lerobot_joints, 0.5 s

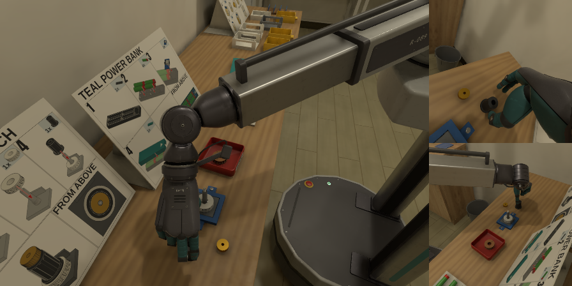R joints -50 80 235 36 -67 -77, 438 635 867, 1 0 -100, -45 90 0, 54, tips 15 13 122, 24 82 123, 6 82 123, -8 31 78, -18 32 70. Torso joints 697. Camera 295 843 1358, 30 -67 -68, -91 -42 1
{"j1.pos": -50.1, "j2.pos": 79.7, "j3.pos": 235.1, "j4.pos": 36.5, "j5.pos": -67.3, "j6.pos": -77.2, "grip.pos": 58, "thumb_x.pos": 14.8, "thumb_y.pos": 12.7, "thumb_z.pos": 121.8, "index_x.pos": 24.2, "index_y.pos": 81.8, "index_z.pos": 123.0, "middle_x.pos": 5.8, "middle_y.pos": 82.0, "middle_z.pos": 122.8, "ring_x.pos": -8.5, "ring_y.pos": 30.9, "ring_z.pos": 78.3, "little_x.pos": -17.9, "little_y.pos": 32.2, "little_z.pos": 70.0, "t1.pos": 696.9}

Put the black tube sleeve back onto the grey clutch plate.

{"j1.pos": -50.1, "j2.pos": 77.5, "j3.pos": 242.1, "j4.pos": 37.0, "j5.pos": -65.6, "j6.pos": -78.6, "grip.pos": 47, "thumb_x.pos": 14.8, "thumb_y.pos": 17.4, "thumb_z.pos": 121.8, "index_x.pos": 24.2, "index_y.pos": 76.8, "index_z.pos": 123.0, "middle_x.pos": 6.8, "middle_y.pos": 76.5, "middle_z.pos": 122.9, "ring_x.pos": -9.0, "ring_y.pos": 30.7, "ring_z.pos": 77.0, "little_x.pos": -17.7, "little_y.pos": 32.0, "little_z.pos": 70.8, "t1.pos": 696.9}
